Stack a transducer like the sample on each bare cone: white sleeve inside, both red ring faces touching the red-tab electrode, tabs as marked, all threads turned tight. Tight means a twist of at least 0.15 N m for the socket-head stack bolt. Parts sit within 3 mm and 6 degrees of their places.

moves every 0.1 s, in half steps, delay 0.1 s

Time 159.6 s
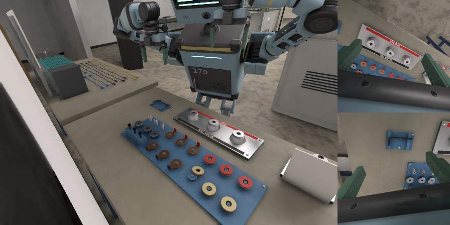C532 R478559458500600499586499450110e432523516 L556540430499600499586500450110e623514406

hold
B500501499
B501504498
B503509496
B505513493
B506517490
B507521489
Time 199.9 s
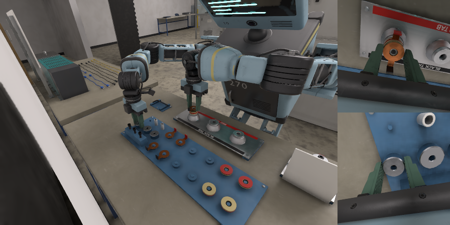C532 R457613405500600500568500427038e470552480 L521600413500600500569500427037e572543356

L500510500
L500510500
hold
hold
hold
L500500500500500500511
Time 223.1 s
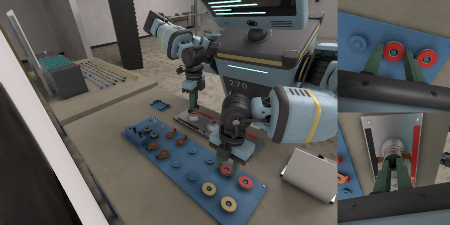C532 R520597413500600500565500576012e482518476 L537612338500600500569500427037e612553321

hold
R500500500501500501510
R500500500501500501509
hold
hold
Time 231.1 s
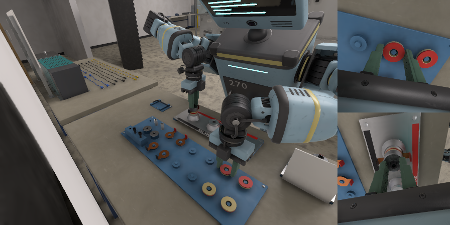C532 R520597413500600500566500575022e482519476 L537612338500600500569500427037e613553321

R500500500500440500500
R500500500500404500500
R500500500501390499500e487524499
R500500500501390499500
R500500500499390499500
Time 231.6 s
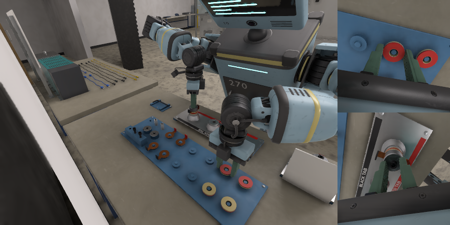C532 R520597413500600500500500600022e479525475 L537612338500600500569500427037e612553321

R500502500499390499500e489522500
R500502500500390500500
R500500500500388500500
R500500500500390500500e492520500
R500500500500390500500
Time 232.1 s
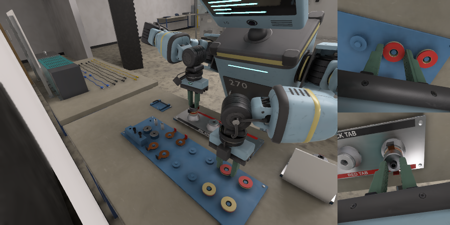C532 R520597413500600500414500551022e476531475 L537612338500600500569500427037e612553321

R500500500500390500500
R500500500501390499500e493520499
R500500500500390497500
R500500500499388499500
R500500500500388500500e494518497
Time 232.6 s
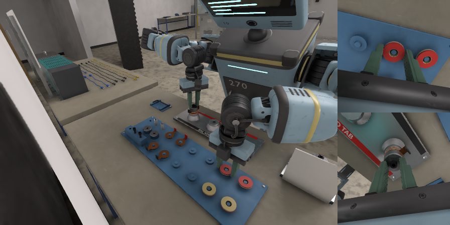C532 R520597413500600500412500453022e474537475 L537612338500600500569500427037e613553321

R500500500500390500500
R501500499500390500500e496512499
R500502500500390500500
R500500500500388500500
R500500500501388499500e496516499
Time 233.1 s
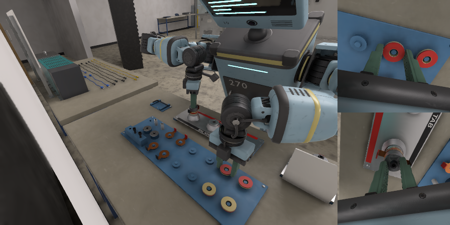C532 R520597413500600500486500401022e473540474 L537612338500600500569500427037e613553321

R500500500501390499500
R500500500500390500500
R500500500500390500500e499514496
R500500500500390500500
R500500500500390500500
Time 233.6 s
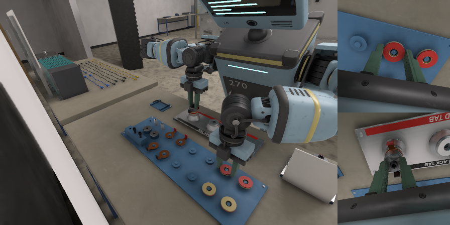C532 R520597413500600500584500446022e472546473 L537612338500600500569500427037e612553321

R500500500500388500500e497516497
R500500500501390499500
R500500500500408500500e499508499
R500502500500448500500
hold
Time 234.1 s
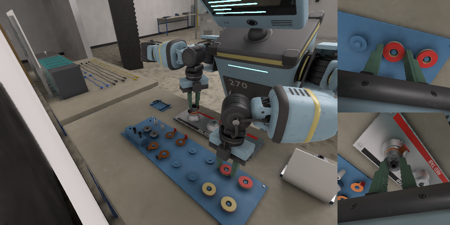C532 R520597413500600500595500531022e472549473 L537612338500600500569500427037e612553321

hold
R500500500500502500478
hold
hold
hold
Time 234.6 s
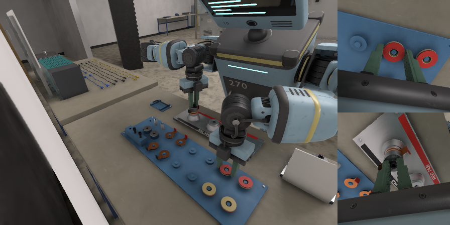C532 R520597413500600500593500537012e472549473 L537612338500600500569500427037e613553321

R500500500500516500500
R500500500500560500500
R500500500500596500500e503484503
R500500500500608500500
R500500500500610500500
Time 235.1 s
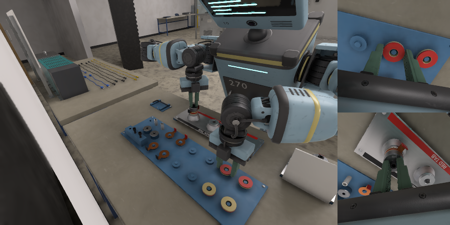C532 R520597413500600500599500488012e472547473 L537612338500600500569500427037e613553321

R500500500501610501500e501480504
R500500500501610501500
R500500500500612503500
R500500500499612501500
R500500500500610500500e504478504
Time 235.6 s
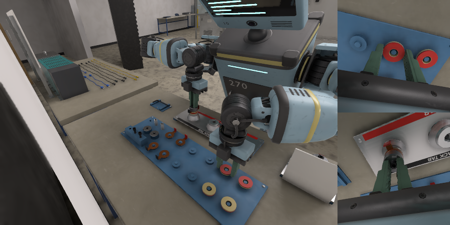C532 R520597413500600500540500408012e473543474 L537612338500600500569500427037e613553321

R500500500500610500500
R500500500500610500500
R500500500500610500500
R499500501501610501500e506478503
R499500501501602501500
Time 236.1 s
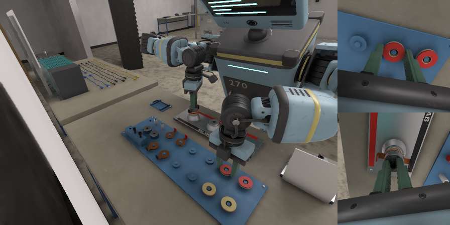C532 R520597413500600500442500419012e474538474 L537612338500600500569500427037e613553321

R500500500500582503500
R500500500499556501500
R500500500500528500500
hold
hold
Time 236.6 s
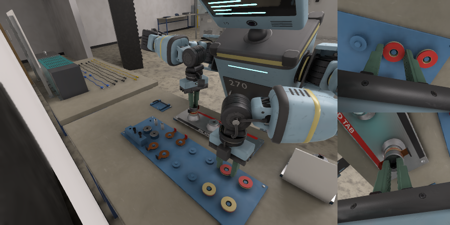C532 R520597413500600500408500460012e474536475 L537612338500600500569500427037e612553321

R500500500500500500514
hold
hold
hold
R500498500
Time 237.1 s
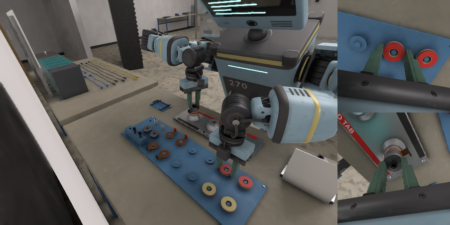C532 R520597413500600500408500460026e474536475 L537612338500600500569500427037e613553321

R497482500500490500500
R493462499500478500500
R472466495500454500500
R445480488500428500500
R428498486500414500500
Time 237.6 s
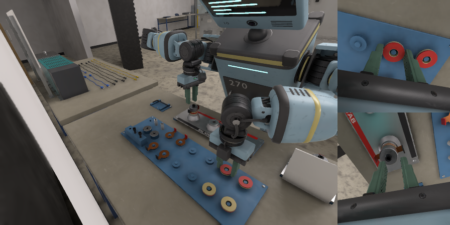C532 R514591412500600500427500432026e474537477 L537612338500600500569500427037e613553321

R425514486500408500500
R426522487500408500500
R426526487500408500500e492530514
R426528487500410500500e494526509
R426528487500408500500e494524509
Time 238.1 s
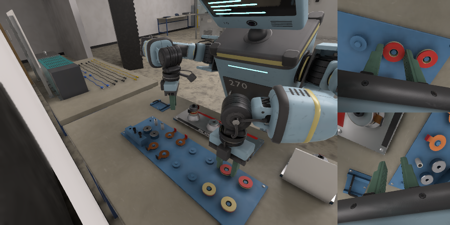C532 R494596409500600500503500400026e471546482 L537612338500600500569500427037e613553321

R426528487500408500500
R432522487500416500500
R440518487500426500500
R459508491500448500500
R483504497
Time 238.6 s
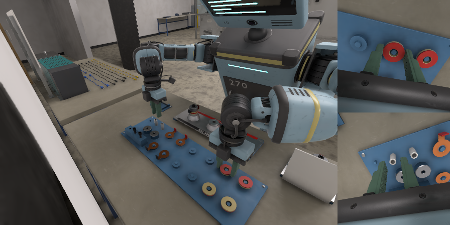C532 R477601405501600500567500425026e470552482 L537612338500600500569500427037e613553321

R497500500499496501500
hold
hold
R500508500
R500524500
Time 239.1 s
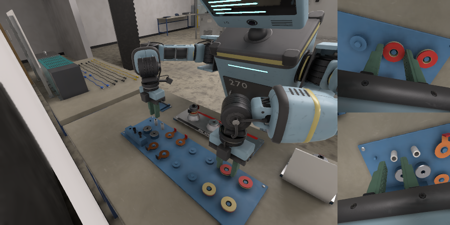C532 R477601405500600500568500427026e470552482 L537612338500600500569500427037e613553321

R500534500
R500538500
R500528500
R501516501
hold
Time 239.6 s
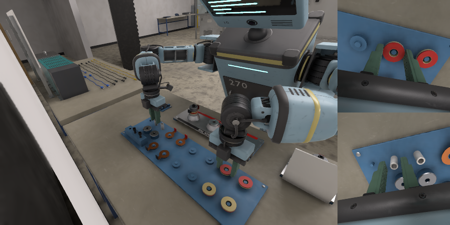C532 R477609405500600500568500427026e470555482 L537612338500600500569500427037e613553321

hold
R500500500500500500483
hold
hold
hold
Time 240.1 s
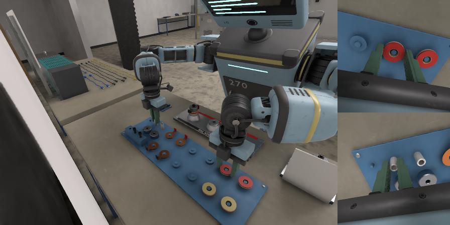C532 R477610406500600500568500427013e470556482 L537612338500600500569500427037e613553321

hold
R500500500500500500496
R500500500500500500504
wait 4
R500478500
R504458499e503474494
R525452491
R551456485
R577468477
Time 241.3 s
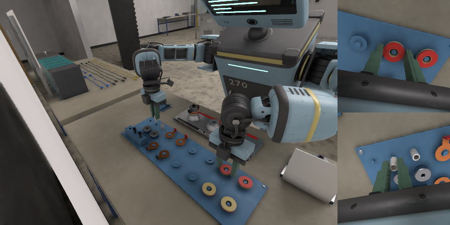C532 R479603405500600499568500427013e470552481 L537612338500600500569500427037e612553321

R596478473
R606490471e513484443
R606494471e516484437
R606496471e523486433
R604498470e527490429
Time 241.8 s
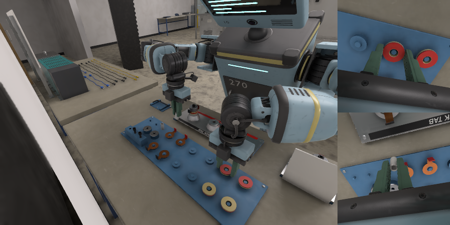C532 R507597397500600500568500427013e475547464 L537612338500600500569500427037e612553321

R604502470e533490426
R600502471e534492430
R582500479e533494440
R561500483e525492460
R531502491e514494480 L499500501
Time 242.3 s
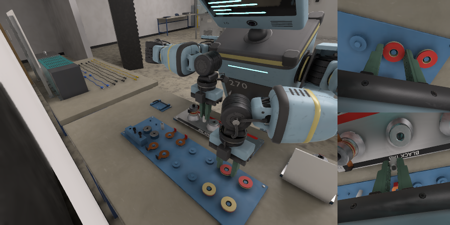C532 R531597390500600500568501427013e482545449 L537612337500600500569500427037e613553321

R510502498e504502493
hold
hold
hold
hold
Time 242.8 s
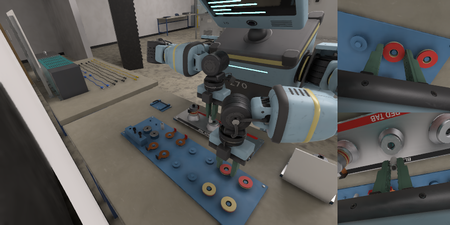C532 R535598389500600500568500427013e484544447 L537612338500600500569500427037e612553321

R506502506
R513506512
R516508515
R516506515
R513506512
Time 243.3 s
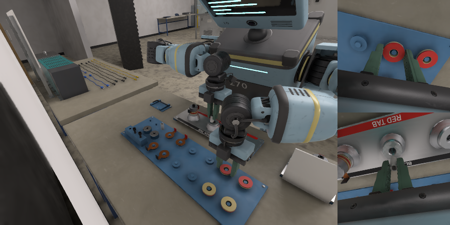C532 R538599392500600500568500427013e484544447 L537612338500600500569500427037e612553321

R509506508
R504506504
R503506500
R501506499
R500506500
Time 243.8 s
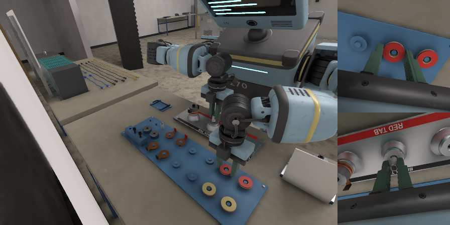C532 R539600393500600500568500427013e484545446 L537612338500600500569500427037e612553321

R499506501
R499506501
R500506500
R500506500
R500506500
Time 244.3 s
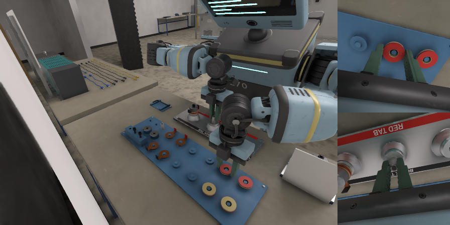C532 R539602393500600500568500427013e483546446 L537612338500600500569500427037e612553321

R500508500
R500506500
hold
hold
R500502500500500500513
hold
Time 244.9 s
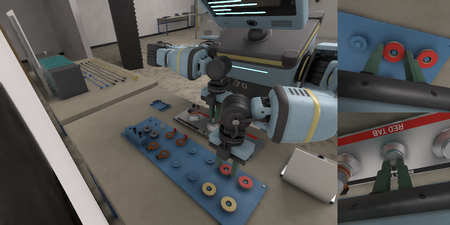C532 R539603393500600500568500427013e483547446 L537612338500600500569500427037e612553321

hold
hold
R500488500
R500470500
R486458500500504500500 L500488500
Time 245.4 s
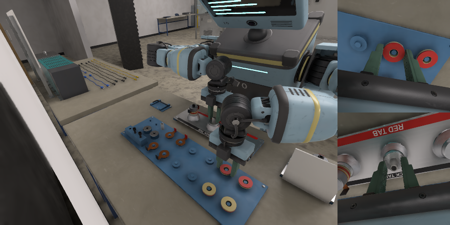C532 R539602393500600500568500427026e483546446 L537612338500600500569500427037e612553321

R460456504500510500500 L500466503
R432462504500516500522 L498450523
R411472506500520500500 L497446555
R400480506500522500500e474492558 L494454584
R397486509500522500500 L495468601
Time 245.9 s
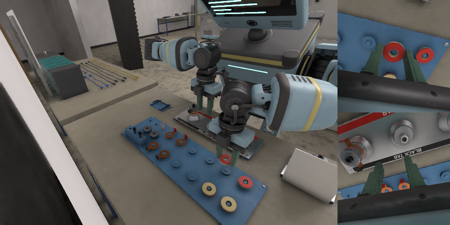C532 R523592394500600500558500418048e478542458 L537601346499600500569500427037e610548323

R397490509501522501500 L495482609e458476523
R395494508501522501500 L495490609
R397492506499522501500 L495492609
R397494506500522500500 L495496609
R398496507501522501500 L495498595
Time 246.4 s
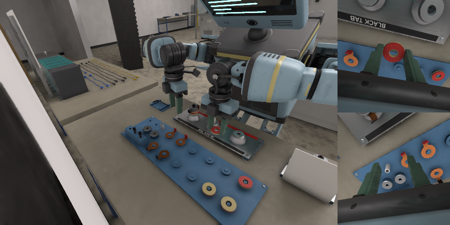C532 R495589396500600500540500408048e473544471 L535597375500600500569500427037e596543331

R400498506500522503500 L496500574
R411498506499520501500 L498502548
R431500505500514500500 L499500521e488490513
R456500502501510501500 Le499490504
hold
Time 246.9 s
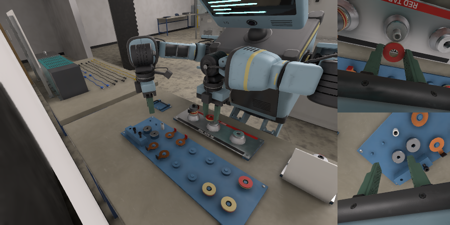C532 R472589398501600500523500403048e472546474 L534597389500600500569500427037e590541336

R497498500 L501500499
R500500500
hold
L503502503
L510504510
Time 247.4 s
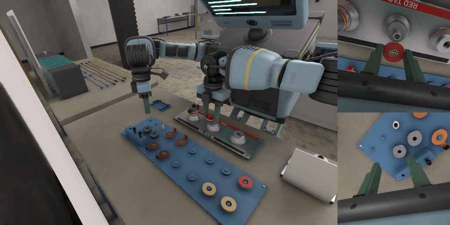C532 R471588398500600500522500403048e472545474 L535597389500600500569500427037e590541336

L516504515
L517502517
L514502514
L510504510
L507504507
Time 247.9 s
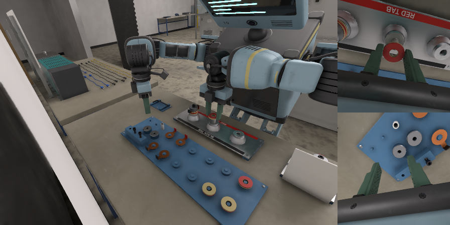C532 R471588398500600500522500403048e472545474 L538598393500600500569500427037e590541336

L503506503
L500508500
L500510500
L500516500
L500526500
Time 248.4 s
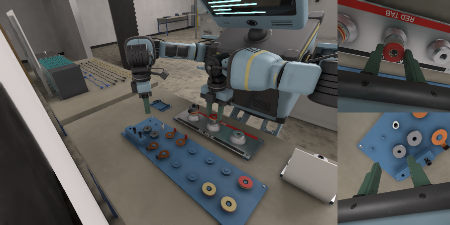C532 R471588398500600500522500403048e472545474 L539601393500600500569500427037e590543335

L500526500
L500518500
L500508500
hold
hold
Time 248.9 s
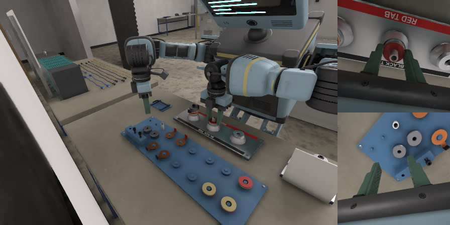C532 R471588398500600500522500403048e472545474 L539605393500600500569500427037e590545335

L500502500500500500511
hold
hold
hold
L500490500
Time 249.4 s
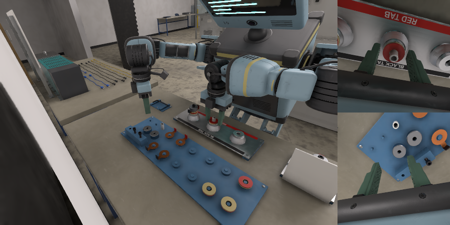C532 R471588398500600500522500403048e472545474 L539606393500600500569500427048e589545335

L499472499
L484462490
L461462477
L437474464500498500500
L424488458e479496519
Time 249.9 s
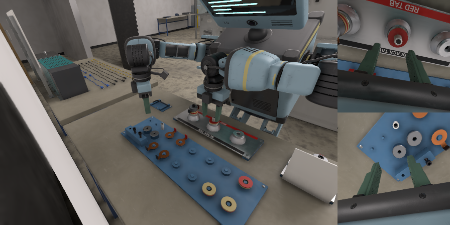C532 R471588398500600500522500403048e472545474 L531597389500600500569500428048e588543337

L420500453500498500500
L420508453
L421518455500498500500
L426524456
L436526463499498501500
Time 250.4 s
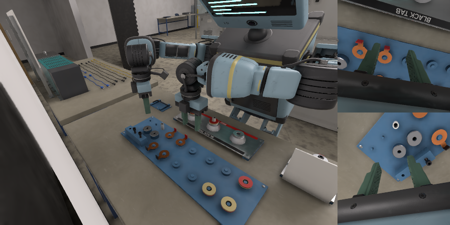C532 R471588398500600500522501403048e472545474 L510600376501600501570500429048e580547344

L451526473
L470518482
hold
L497502497
hold
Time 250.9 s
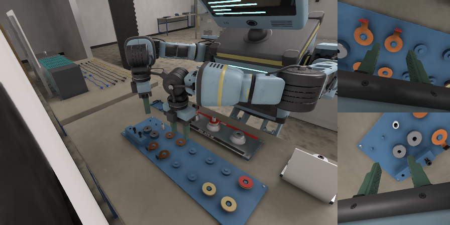C532 R471588398500600500522500403048e472545474 L503604372500600500571500429048e576550347

hold
L500526500500504500500e501504499
Re501492501 L500548500500506500500
L499542501500504500500
L499522501
L501512501
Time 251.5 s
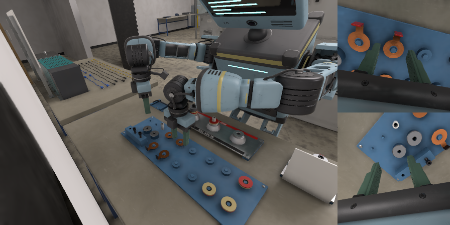C532 R471588398500600500522500403048e472544474 L503611372500600500568500427048e576553347

hold
L500502500
L499500499500500500485
hold
L500500500
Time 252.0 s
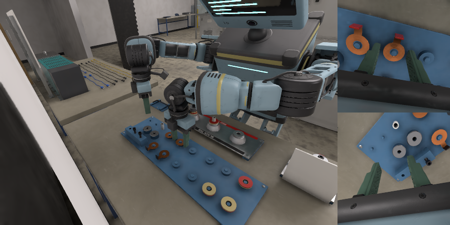C532 R471588398500600500522500403048e472544474 L503612372500600500568500427040e576553347

hold
hold
L500500500500500500495
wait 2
L501480501
L509458503
L533448512
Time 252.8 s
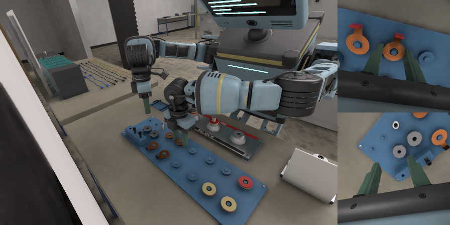C532 R471588398500600500522500403048e472544474 L503610372500600500568500427037e576551347

L561452526
L581462534
L591474538501498499500e549472461
L595482539
L593488539
